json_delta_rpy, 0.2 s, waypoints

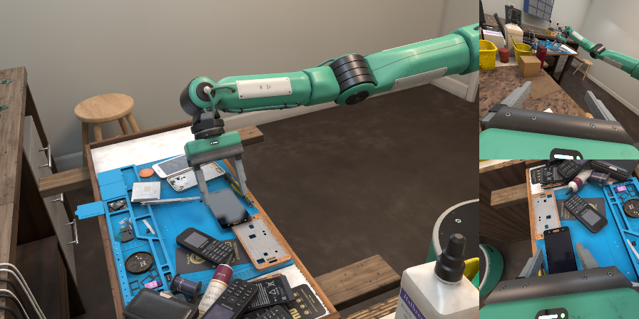R 667 -742 43, 44 41 -80, 69 -73 0, 68. L 615 21 163, -3 -97 -25, -99 -1 15, 110. Camera 1285 -413 572, -76 -36 -54, -39 92 -6

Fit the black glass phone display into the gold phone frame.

{"right": {"position": {"x": 0.8, "y": 0.2, "z": -9.7}, "rotation": {"roll": -0.4, "pitch": 0.1, "yaw": -1.3}}, "left": {"position": {"x": 0.4, "y": 0.0, "z": -0.1}, "rotation": {"roll": -0.1, "pitch": -0.1, "yaw": 0.0}}}
